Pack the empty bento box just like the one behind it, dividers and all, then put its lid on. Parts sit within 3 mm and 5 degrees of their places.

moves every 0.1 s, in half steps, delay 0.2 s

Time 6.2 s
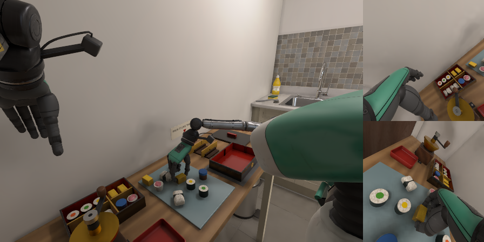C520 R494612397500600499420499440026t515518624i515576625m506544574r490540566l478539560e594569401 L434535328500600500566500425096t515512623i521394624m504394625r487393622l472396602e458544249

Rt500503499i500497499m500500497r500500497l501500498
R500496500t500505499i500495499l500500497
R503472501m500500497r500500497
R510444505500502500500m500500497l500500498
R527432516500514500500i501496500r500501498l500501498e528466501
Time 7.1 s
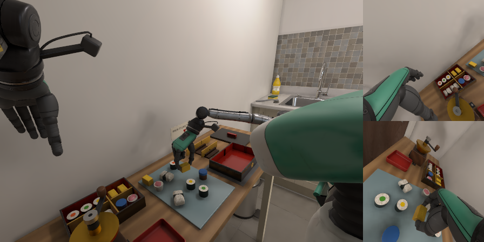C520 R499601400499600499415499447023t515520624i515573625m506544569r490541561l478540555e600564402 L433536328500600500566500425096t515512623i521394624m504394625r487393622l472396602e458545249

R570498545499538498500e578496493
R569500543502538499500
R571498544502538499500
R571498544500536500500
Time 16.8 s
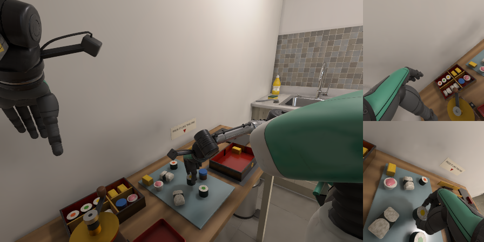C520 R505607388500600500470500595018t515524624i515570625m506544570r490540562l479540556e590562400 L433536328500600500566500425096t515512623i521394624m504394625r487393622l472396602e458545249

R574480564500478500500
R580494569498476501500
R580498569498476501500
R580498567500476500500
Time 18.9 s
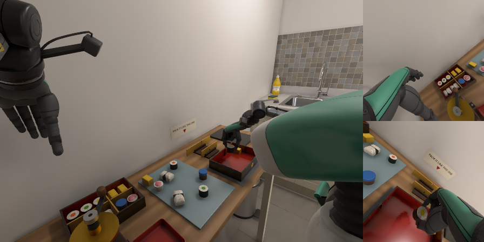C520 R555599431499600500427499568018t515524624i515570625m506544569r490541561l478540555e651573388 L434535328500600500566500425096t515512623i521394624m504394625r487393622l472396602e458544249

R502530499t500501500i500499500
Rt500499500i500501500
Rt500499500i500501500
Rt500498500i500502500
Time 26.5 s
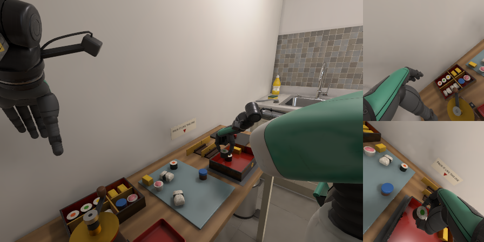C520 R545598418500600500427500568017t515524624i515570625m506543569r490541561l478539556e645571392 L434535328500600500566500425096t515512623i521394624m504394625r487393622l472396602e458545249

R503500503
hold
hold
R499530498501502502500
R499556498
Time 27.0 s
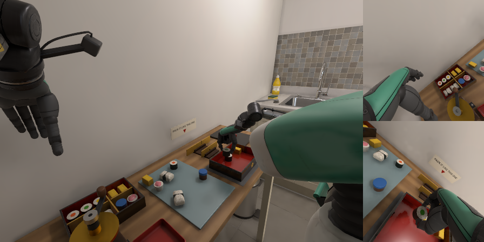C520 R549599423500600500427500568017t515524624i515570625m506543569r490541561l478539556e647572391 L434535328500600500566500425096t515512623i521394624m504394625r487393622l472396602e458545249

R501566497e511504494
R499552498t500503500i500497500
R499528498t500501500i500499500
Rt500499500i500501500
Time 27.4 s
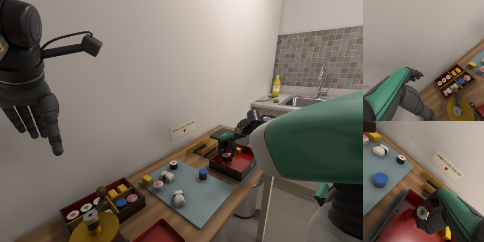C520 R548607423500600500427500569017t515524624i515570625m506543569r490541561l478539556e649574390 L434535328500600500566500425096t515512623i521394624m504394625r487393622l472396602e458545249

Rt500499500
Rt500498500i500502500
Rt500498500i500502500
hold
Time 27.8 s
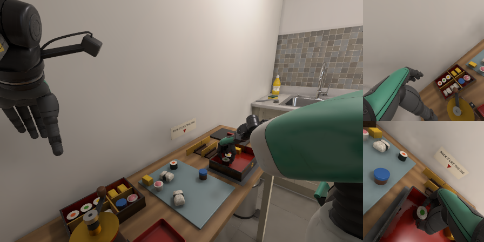C520 R548612423499600500427499569019t515523625i515571626m506543569r490541561l478539556e649574389 L434535328500600500566500425096t515512623i521394624m504394625r487393622l472396602e458545249

Rt500498500m500500502r500500502l500500502
Rm500500504
Rm500500504r500500502
Rr500500502l501500502
Rm500500502r500500502
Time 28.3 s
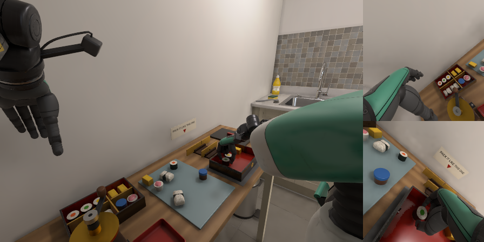C520 R548612423499600500427499569022t515521625i515573626m506543571r490541563l478539557e649574389 L434535328500600500566500425096t515512623i521394624m504394625r487393622l472396602e458545249

hold
R500500500501500502500r500499501
R499496496510500511500r500499501
R497494492520500520500
R497490492527500528500
R496490495528500530500
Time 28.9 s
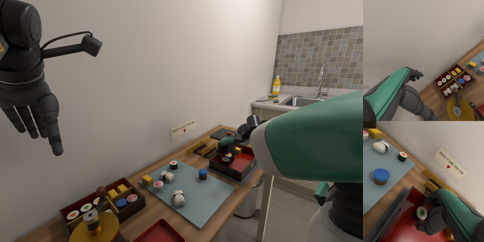C520 R548612423497600503427496569023t515520625i515573626m506543574r490540566l479539559e650574388 L433536328500600500566500425096t515512623i521394624m504394625r487393622l472396602e458545249

R497490499528500530500
R498494501525500529500
R501494502518500519500
hold
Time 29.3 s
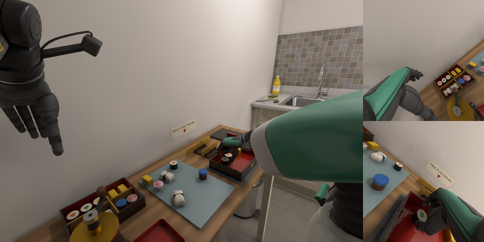C520 R546610423477595522431468565023t515520625i515574626m506543574r490540566l479539559e658576382 L434535328500600500566500425096t515512623i521394624m504394625r487393622l472396602e458545249

hold
hold
R498484501
R496468499t500498500i500502500
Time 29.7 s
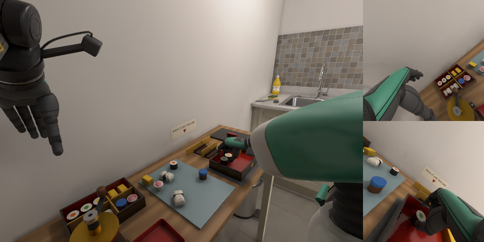C520 R546609424469591529434458562023t515520625i515574626m506543574r490540566l479539559e661577379 L434535328500600500566500425096t515512623i521394624m504394625r487393622l472396602e458545249

R476458498497500499500t500497500i500503500
R451462499494500496500
R416476498490500489500
R393490498486500484500
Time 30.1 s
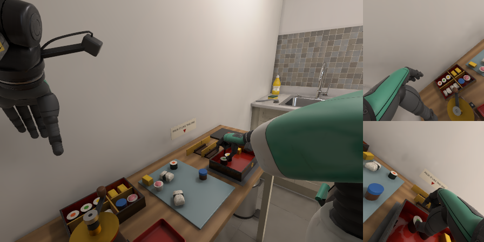C520 R544604423470591529434458562025t515519625i515575626m506543574r490540566l479539559e659576381 L434535328500600500566500425096t515512623i521394624m504394625r487393622l472396602e458545249

R382496496484500480500e362470578
R382496496484500480500
R383496495484500480500
R383500495482500481500
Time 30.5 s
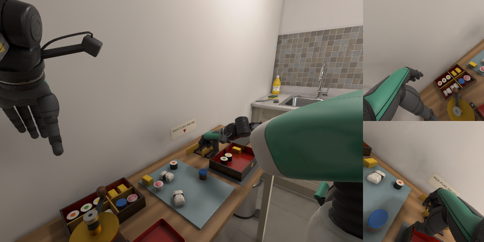C520 R522601423481596518430474566027t515517625i515576626m506543574r490540566l479539559e638572396 L433535328500600500566500425096t515512623i521394624m504394625r487393622l472396602e458545249

R382502498483500483500
R385504499483500483500e359480498
R403512497486500486500e383486489
R429516498493500492500e414494486
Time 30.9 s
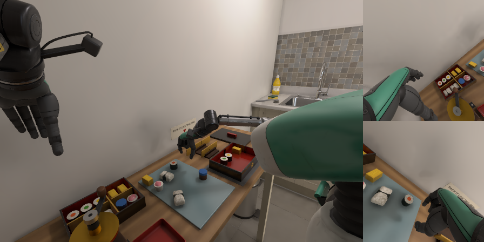C520 R499601421494600505427492568027t515517625i515576626m506543574r490540566l479539559e608567402 L434536328500600500566500425096t515512623i521394624m504394625r487393622l472396602e458544249

R463514498497500497500
hold
R501500502
hold
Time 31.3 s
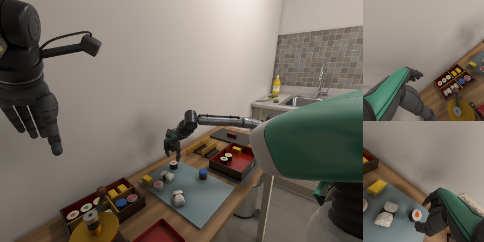C520 R486604421501600499427501568027t515517625i515576626m506543574r490540566l479539559e589566400 L433535328500600500566500425096t515512623i521394624m504394625r487393622l472396602e458544249

hold
R500518500
R500534500
R502542499502500499500
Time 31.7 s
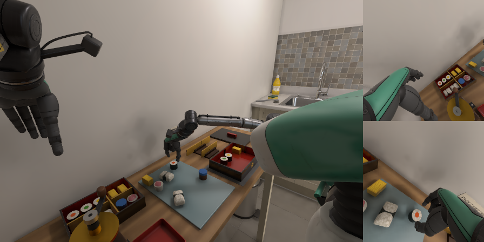C520 R486604421500600499427501568027t515517625i515576626m506543574r490540566l479539559e589566400 L434536328500600500566500425096t515512623i521394624m504394625r487393622l472396602e458544249

R502534499
R500520500
hold
hold
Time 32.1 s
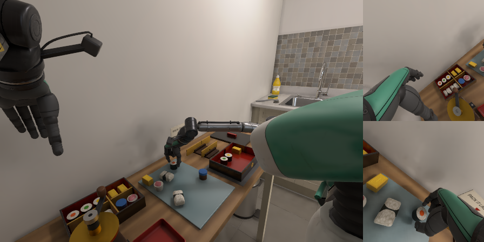C520 R486611421500600500427500568027t515517625i515576626m506543574r490540566l479539559e589569400 L434535328500600500566500425096t515512623i521394624m504394625r487393622l472396602e458544249

hold
Rt500506500i500494500
hold
Rt500506500i500494500
Rt500501500i500498500
Rt501504499i501495499m500500499r500500499l500500499
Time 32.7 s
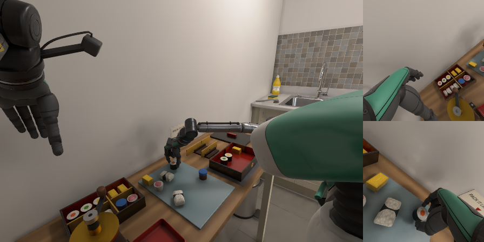C520 R486612421500600500427500568021t515521625i515572626m506543574r490540566l479539559e589569401 L434535328500600500566500425096t515512623i521394624m504394625r487393622l472396602e458544249

Rm500500497r500500497l500500498
R502486499t500505499i500495499l500500497
R504460499m500500497r500500497
R521436499m500500497r500501498
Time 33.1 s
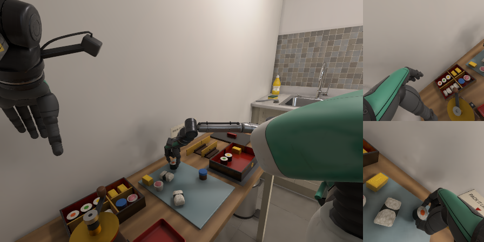C520 R486612421500600500427500568017t515524624i515570625m507543572r490540564l479539558e589569401 L434535328500600500566500425096t515512623i521394624m504394625r487393622l472396602e458544249

R545428496e542470504
R572442493r500501499l500501499e567476508
R590468491e584490508
R601490491e598502505
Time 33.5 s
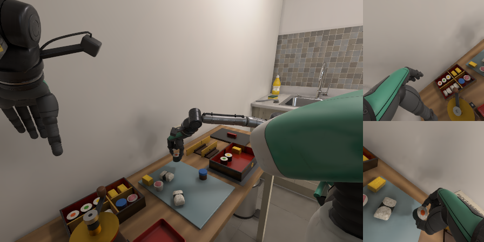C520 R492600421500600501427500568017t515524624i515569625m507543569r490541562l479539556e593565401 L433536328500600500566500425096t515512623i521394624m504394625r487393622l472396602e458544249

R605498492
R605500490497498499500
R605498490
R605500490
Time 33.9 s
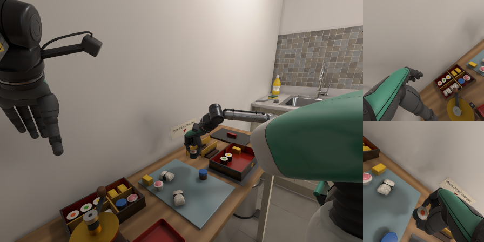C520 R512598419500600501427499568017t515524624i515569625m507543569r490541561l478540555e612565402 L434536328500600500566500425096t515512623i521394624m504394625r487393622l472396602e458545249

R603502490
R593506492498500501500
R576510492
R549512495
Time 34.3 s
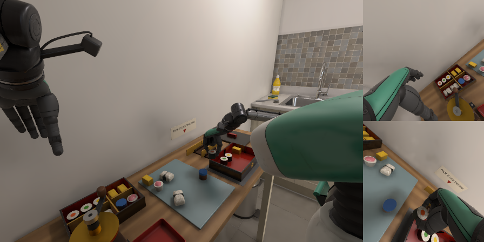C520 R533598417500600501427499568017t515524624i515569625m507543569r490541561l478540555e632568398 L434535328500600500566500425096t515512623i521394624m504394625r487393622l472396602e458545249

R522506496
R504502499
R500500500499500498500
hold
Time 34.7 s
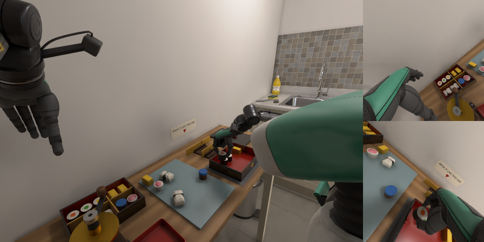C520 R542600416499600500426499568017t515524624i515569625m507543569r490541561l478540555e643571393 L434535328500600500566500425096t515512623i521394624m504394625r487393622l472396602e458545249

R500514500
R498542501499502498500
R498560501
R500560500500502500500
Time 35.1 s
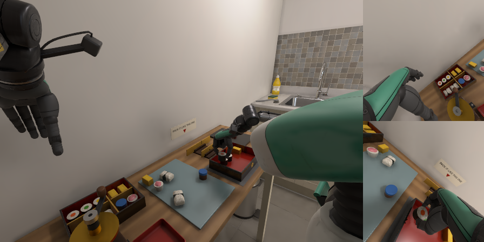C520 R542602416500600500426500568017t515524624i515569625m507543569r490541561l478540555e643571393 L434535328500600500566500425096t515512623i521394624m504394625r487393622l472396602e458544249

R500542500t500502500i500498500
Rt499500500i500499500
Rt500499500i500501500
Rt500498500i500502500
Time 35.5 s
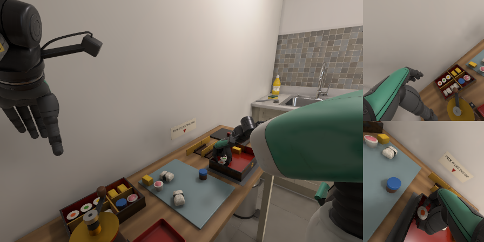C520 R541612416501600500427501569017t515524624i515570625m507543569r490541561l478540555e644573393 L434535328500600500566500425096t515512623i521394624m504394625r487393622l472396602e458545249

Rt500498500i500503500
Rt500498500
Rm500500502r500500502l500500501
Rm500500504l500499503
Rm500500504r500500502
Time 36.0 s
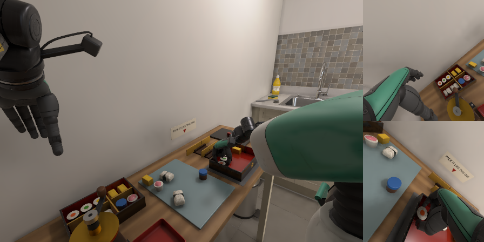C520 R541612416500600500427500569022t514521624i515573625m507543569r490541561l478540555e644574393 L434535328500600500566500425096t515512623i521394624m504394625r487393622l472396602e458545249

Rr500500502l501499503
Rm500501502r500500502
hold
Rr500499501
R501498497506500506500r500499501
R502496495517500517500
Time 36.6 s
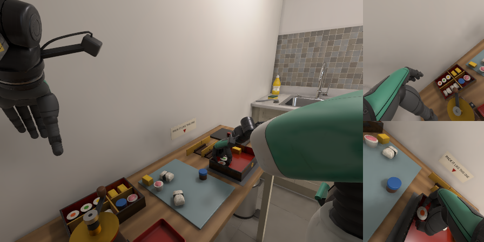C520 R541612416500600500427500569023t514521624i515573626m507544574r490541565l479539559e644574393 L434535328500600500566500425096t515512623i521394624m504394625r487393622l472396602e458545249

R502492495525500527500
R501490497528500530500
R501492497528500530500
R501494497528500530500
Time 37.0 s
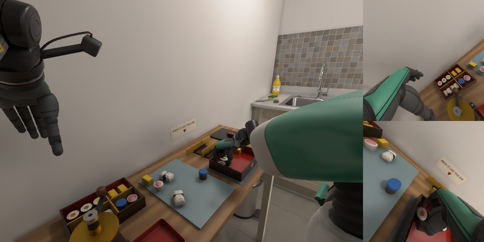C520 R541611416490599510428486568023t514521624i515573626m507544574r490540566l479539559e649575390 L434536328500600500566500425096t515512623i521394624m504394625r487393622l472396602e458545249

R501494497522500524500
R500494500511500513500
hold
hold
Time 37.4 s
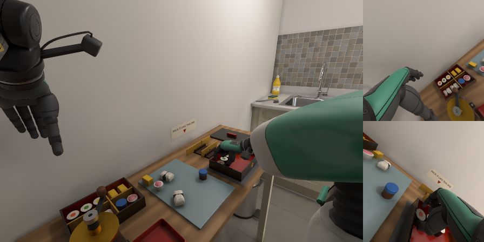C520 R541609416471592528433460563023t514521624i515573626m507544574r490540566l479539559e656576384 L434535328500600500566500425096t515512623i521394624m504394625r487393622l472396602e458545249

hold
hold
R498500494
R495500491
R492500495
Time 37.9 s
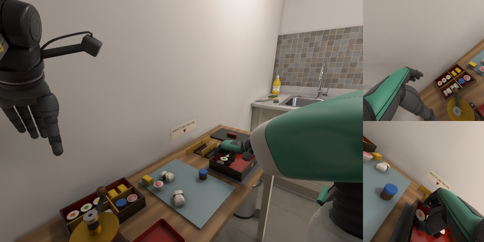C520 R540609417470591529434458563023t514521624i515573626m507544574r490540566l479539559e657576383 L434535328500600500566500425096t515512623i521394624m504394625r487393622l472396602e458545249

R494498500
R497498503
R501498502501500502500
R500500500
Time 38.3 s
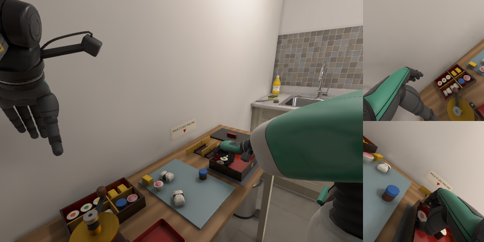C520 R539609416470591529434458563023t514521624i515573626m507544574r490540566l479539559e656576384 L434535328500600500566500425096t515512623i521394624m504394625r487393622l472396602e458545249

hold
R500500500
R500496500
R500484500
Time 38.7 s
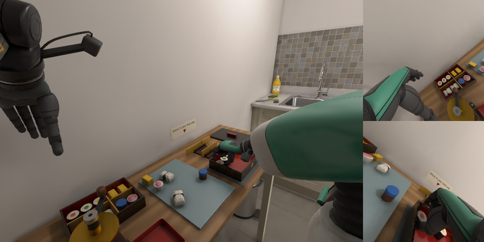C520 R539609416469591529434458562023t514521624i515573626m507544574r490540566l479539559e656576384 L434535328500600500566500425096t515512623i521394624m504394625r487393622l472396602e458545249

R497468499t500498500i500502500
R478460491499502498500t500496500i500503500
R452462479496506495500e437486548
R420474467492514490500t501498500e391478574
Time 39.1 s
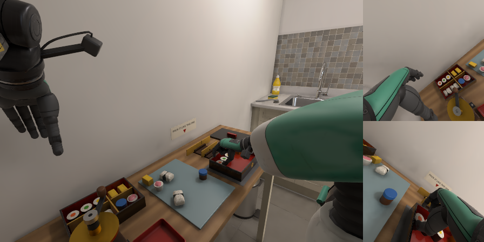C520 R539605416469591529435458563024t514520624i515574626m507544574r490540566l479539559e655576384 L434535328500600500566500425096t515512623i521394624m504394625r487393622l472396602e458545249

R397488457487520488500e352466579
R387498454484524486500
R389498453484526486500
R391496452484526486500
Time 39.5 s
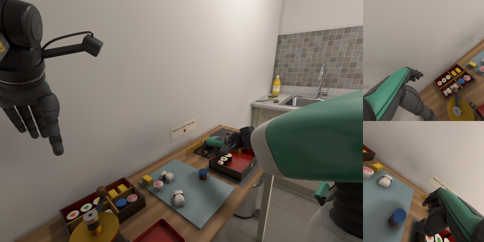C520 R522601409478594525439467572028t515517624i515576626m507544574r490540566l479539559e636572397 L434535328500600500566500425096t515512623i521394624m504394625r487393622l472396602e458545249

R389496451483526487500e332474499
R389498451483524489500e339476480
R389498451483524489500e351482465
R389502453482524492500e359492451
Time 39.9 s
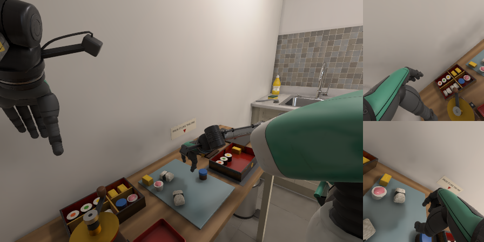C520 R503601401490598517450480584028t515517624i515576626m507544574r490540566l479539559e600566402 L434535328500600500566500425096t515512623i521394624m504394625r487393622l472396602e458545249

R394504455483524493500
R412512462485520495500
R434518471490514497500
R462514484496506499500
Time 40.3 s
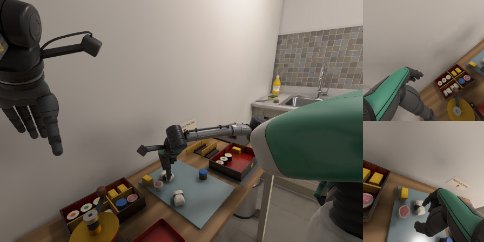C520 R481601391499600505464495593028t515517624i515576626m507544574r490540566l479539559e571564393 L433535328500600500566500425096t515512623i521394624m504394625r487393622l472396602e458544249

hold
hold
hold
hold
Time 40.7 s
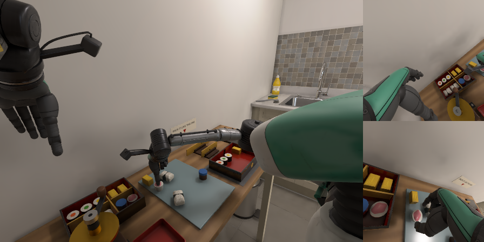C520 R472604386501600500470500595028t515517624i515576626m507544574r490540566l479539559e561565386 L433536328500600500566500425096t515512623i521394624m504394625r487393622l472396602e458544249

hold
R505518502498500501500
R508538504
R507546502
